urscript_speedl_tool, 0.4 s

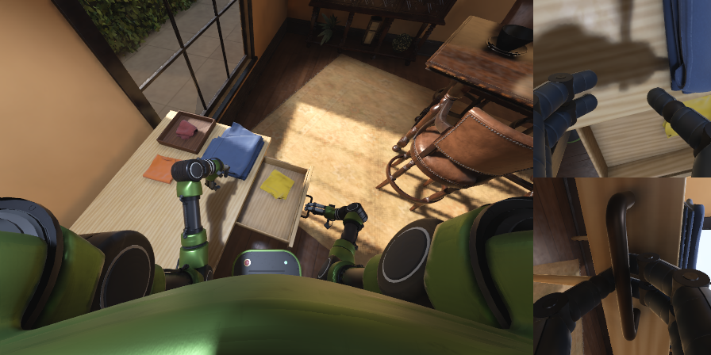R 214 901 297, -91 25 33, -24 -97 9, 0, tips 0 -4 142, 12 2 143, -12 2 143. L -205 706 360, 1 99 10, 62 -8 78, 42, tips 0 30 145, 12 -29 146, -12 -29 147. Base. Head 0 62. Camera 1625, 0 88 47, 100 0 0

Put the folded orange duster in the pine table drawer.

speedl(in_tool([0.000, 0.000, 0.000, 0.00, 0.00, 0.00]), a=5) # right
rq_move(255) # right
set_thumb([0.000, 0.000, 0.000]) # right
set_index([0.000, 0.000, 0.000]) # right
set_middle([0.000, 0.000, 0.000]) # right
speedl(in_tool([0.169, -0.104, 0.003, 0.01, 0.02, -0.19]), a=5) # left
rq_move(169) # left
set_thumb([0.000, 0.000, 0.000]) # left
set_index([0.000, 0.000, 0.000]) # left
set_middle([0.000, 0.000, 0.000]) # left
set_base([0.000, 0.000, 0.000])
set_head([0.00, 0.00])
